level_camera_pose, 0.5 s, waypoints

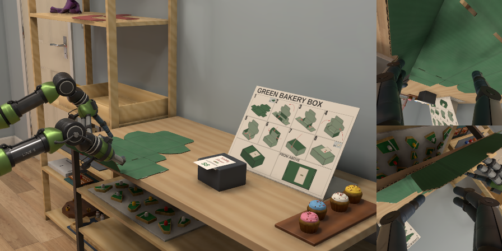R -241 537 1508, 21 38 90, -76 -52 40, 55, tips 0 -37 146, 12 35 146, -12 35 146. L -322 547 1686, 42 87 -27, 36 12 93, 126, tips 0 75 145, 12 -74 147, -12 -74 147. Base. Camera 614, 0 28 96, 100 -1 0
R440634627521538590424448540055t500500500i500500500m500500500 L419637672542587473536512593126t500500500i500500500m500500500 B500500500

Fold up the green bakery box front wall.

R468639649479538590427433512055i500499500 L408633657574559469512534593126t500499500i500499500 B500499500
